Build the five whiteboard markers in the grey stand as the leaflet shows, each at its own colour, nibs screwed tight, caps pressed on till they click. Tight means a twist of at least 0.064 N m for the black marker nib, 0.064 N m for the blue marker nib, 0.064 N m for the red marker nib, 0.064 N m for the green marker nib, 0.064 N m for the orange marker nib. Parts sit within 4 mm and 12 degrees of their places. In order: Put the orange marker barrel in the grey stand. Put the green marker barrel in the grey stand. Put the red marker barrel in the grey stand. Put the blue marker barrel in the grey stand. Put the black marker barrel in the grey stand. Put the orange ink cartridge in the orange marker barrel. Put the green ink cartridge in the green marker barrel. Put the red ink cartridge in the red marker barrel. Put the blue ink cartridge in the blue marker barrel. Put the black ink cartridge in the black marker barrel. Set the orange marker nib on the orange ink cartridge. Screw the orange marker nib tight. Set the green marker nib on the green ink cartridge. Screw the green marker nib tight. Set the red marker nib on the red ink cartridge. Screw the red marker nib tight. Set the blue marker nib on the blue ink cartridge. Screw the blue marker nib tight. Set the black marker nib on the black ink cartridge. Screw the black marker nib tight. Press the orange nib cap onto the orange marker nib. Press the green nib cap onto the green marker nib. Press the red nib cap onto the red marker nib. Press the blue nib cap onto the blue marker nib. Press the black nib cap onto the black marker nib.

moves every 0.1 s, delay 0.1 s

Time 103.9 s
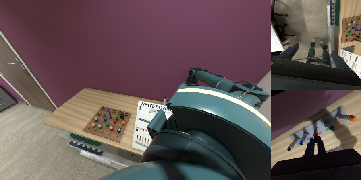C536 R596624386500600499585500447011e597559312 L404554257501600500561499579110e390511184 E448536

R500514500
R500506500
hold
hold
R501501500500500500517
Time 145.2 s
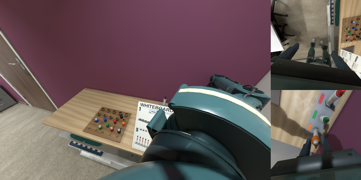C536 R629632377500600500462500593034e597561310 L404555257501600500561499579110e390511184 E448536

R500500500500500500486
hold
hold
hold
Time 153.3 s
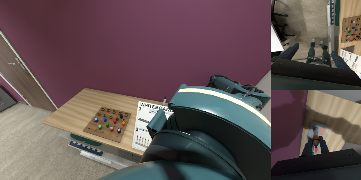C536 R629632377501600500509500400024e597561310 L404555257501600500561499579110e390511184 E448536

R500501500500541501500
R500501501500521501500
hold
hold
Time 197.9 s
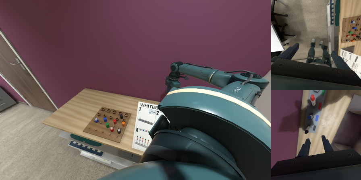C536 R558614384500600500525500403039e595550317 L404555257501600500561499579110e389511184 E448536

R437511503500475501500
R437512502500475501500
R437512499500475500500
R438512496500475500500
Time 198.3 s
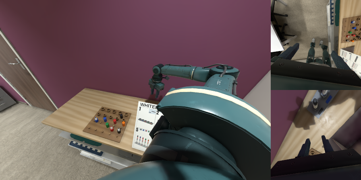C536 R531619385500600500559500419039e584549331 L404555257501600500561499579110e390511184 E448536

R439512491500474501500
R440513486500473501500
R441513480501473500500
R443513475501473500500e463500520
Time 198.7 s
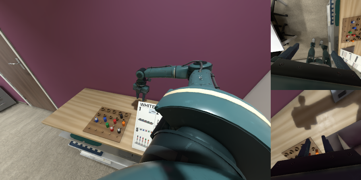C536 R504625380500600500586499449039e569549343 L404555257501600500561499579110e390511184 E448536

R446513469500474501500e464500516
R449512465500474501500e463500514
R453512459500474500500e464503511
R455511456500475500500e463506509
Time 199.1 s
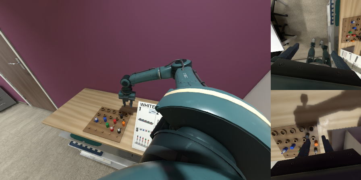C536 R484630368500600500598500482039e553549350 L404555257501600500561499579110e390511184 E448536

R457514455500476500500e460507507
R458515456500476500500e455507505
R462521459500478500500e454510502
R468526465500482500500e458514499
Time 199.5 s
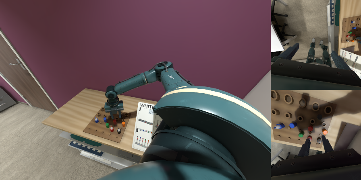C536 R463638346501600500597499523039e534553353 L404556257501600500561499579110e389511184 E448536

R480525479500489501500e473512498
R493520493500495501500
R499512499
hold
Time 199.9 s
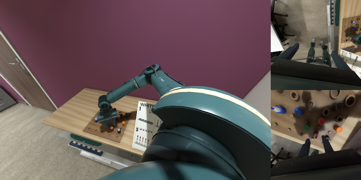C536 R456647338500600500593500537039e522557353 L404555257501600500561499579110e390511184 E448536

hold
hold
hold
R500505500
R500512500
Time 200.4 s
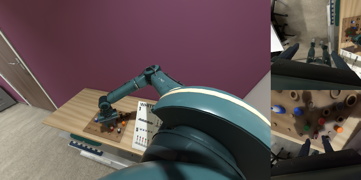C536 R456647338500600500593500537039e521557353 L404555257501600500561499579110e390511184 E448536

R501519500
R500523500
R500521499
R500514500
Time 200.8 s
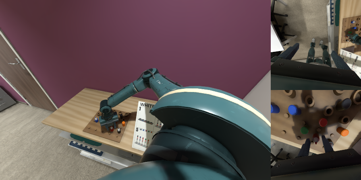C536 R456656338500600500593500537039e519561352 L404555257501600500561499579110e390511184 E448536

R500507501
hold
hold
R500500500500500500480
hold
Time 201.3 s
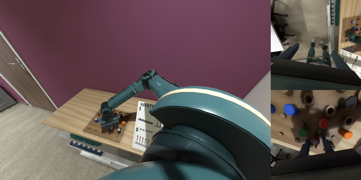C536 R456658338500600500593500537039e519563351 L404555257501600500561499579110e390511184 E448536

hold
hold
hold
hold
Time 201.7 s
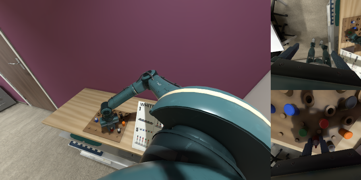C536 R456658338500600500593500537024e519563351 L404555257501600500561499579110e390511184 E448536

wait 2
R500491499
R500479499
R500463500e508480504
R500449500e512473505
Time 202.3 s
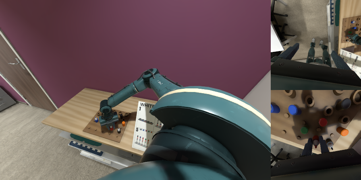C536 R456652338500600500593500537024e520561352 L404555257501600500561499579110e390511184 E448536

R501440501e515473504
R506438503499498499500e519474503
R517441510499494499500e530476502
R529449518500490500500e541481498
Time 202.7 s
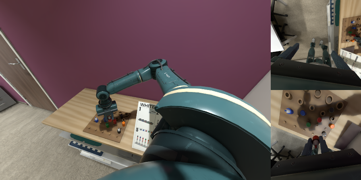C536 R458627340500600500592500539024e527550354 L404555257501600500561499579110e390511184 E448536

R541463527500486500500
R550478532499483499500
R554489535500481499500
R555495535500480500500
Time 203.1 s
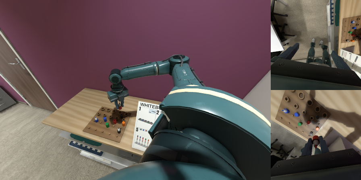C536 R476612352500600500581501558024e548545351 L404555257501600500561499579110e390511184 E448536

R556497534500481500500
R557497532501481500500
R559499528501480499500
R560499526500480499500
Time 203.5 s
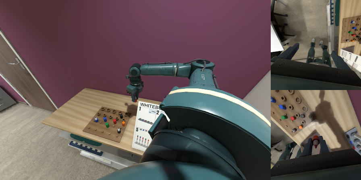C536 R501611366499600500561501579024e570547342 L404555257501600500561499579110e390511184 E448536

R561500523500480499500
R561502520501480500500e530508471
R562503517501480500500e527510471
R563505515500481500500
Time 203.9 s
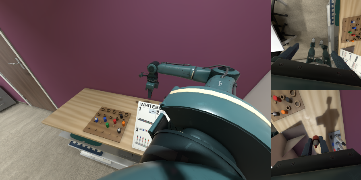C536 R527611375499600500535500594024e585550330 L404555257501600500561499579110e390511184 E448536

R563506513500481499500
R563507511501480499500
R564507509501480499500
R564508508501481500500e512504480
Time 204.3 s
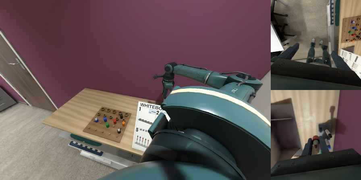C536 R551614380500600500510501599024e594553319 L404556257501600500561499579110e390511184 E448536

R564509508501481500500e509504484
R563509508501481500500e506504488
R561510508501481499500e503502494
R555513507501483499500e500502500
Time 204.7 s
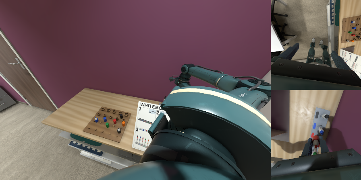C536 R582618384499600500479500598024e598554311 L404555257501600500561499579110e390511184 E448536

R536515505500489499500e498502502
R516515503500494499500e497504504
R504510502e498503503
hold
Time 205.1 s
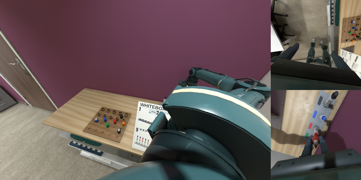C536 R596624386500600500465500594024e597556312 L405556257501600500561499579110e390512184 E448536

R500501500
hold
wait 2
R498505500500499500500
R497509499500498500500
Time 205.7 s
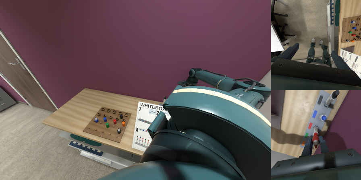C536 R596625386500600500465500594024e597556312 L404556257501600500561499579110e389511184 E448536

R498512500
R500513500
R500511500
R500508500500503500500
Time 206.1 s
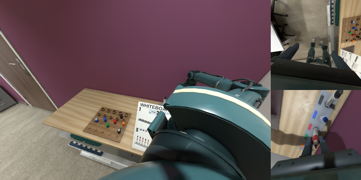C536 R595630386500600500463500593024e597557313 L404556257501600500561499579110e389511184 E448536

R500504500500522500500
R500502500500542500500
R500502501500552500500
R501502501500554500500e500503500
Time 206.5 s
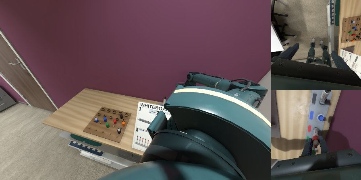C536 R595631386500600500484500599024e597557314 L405556257501600500561499579110e390511184 E448536

R501502500500554501500
R501502500500554501500
R500502500499554500500
R500502500499554500500
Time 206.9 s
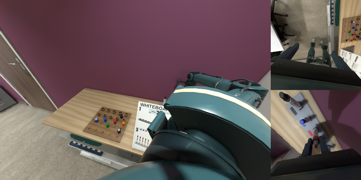C536 R595631386500600501567500574024e597557313 L404555257501600500561499579110e390511184 E448536

R501502500499554501500e500503499
R501502500500554501500
R500502500499554500500
R500502500499554500500
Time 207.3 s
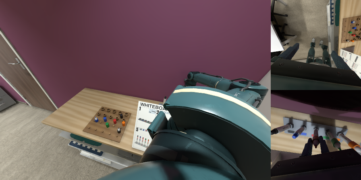C536 R596630387500600500600500503024e597556314 L404555257501600500561499579110e390511184 E448536

R500502500500554501500e500503499
R501502499500554501500
R500502499500554501500
R500502499499554501500
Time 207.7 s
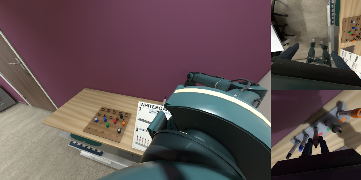C536 R596631387500600500572500431024e596557314 L405555257501600500561499579110e390511184 E448536

R500502500499554501500e500502499
R500502500499554500500
R500502499500554500500
R500502499500550500500
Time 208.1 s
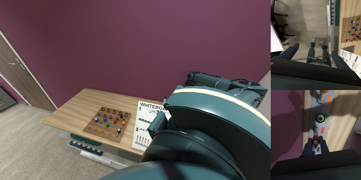C536 R596631386500600500500500400024e596557314 L404555257501600500561499579110e390511184 E448536

R500502500500531501500e500503498
R500502500500512501500
hold
hold
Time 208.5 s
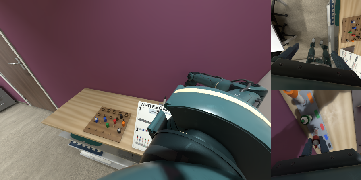C536 R596631386500600500455500411024e597557313 L405555257501600500561499579110e390511184 E448536

R500502500499500500510
hold
R501502500500500500500
hold
